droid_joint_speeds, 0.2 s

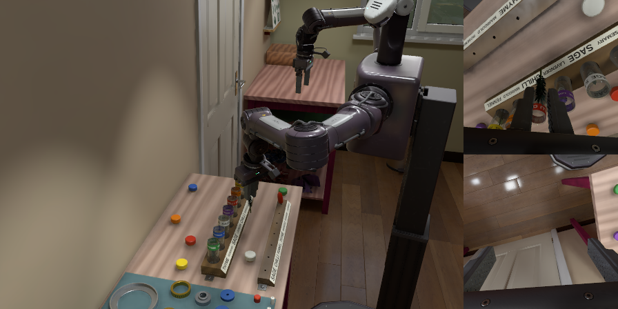R joints 162 56 -146 118 -84 34 135, 397 -319 366, 0 0 -100, 0 100 0, 110. L joints 97 77 -106 127 -71 -4 109, 388 267 171, 12 -15 -98, 49 87 -7, 15. Torso joints 868. Base. Camera -45 1392 912, 36 -82 -44, -91 -41 1

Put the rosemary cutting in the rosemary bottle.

[0.00, 0.00, 0.00, 0.00, 0.00, 0.00, 0.00, 0.00, 0.14, 0.31, 0.18, -0.41, -0.30, 0.23, -0.67, 0.87, 0.000, 0.000, 0.000, 0.00]
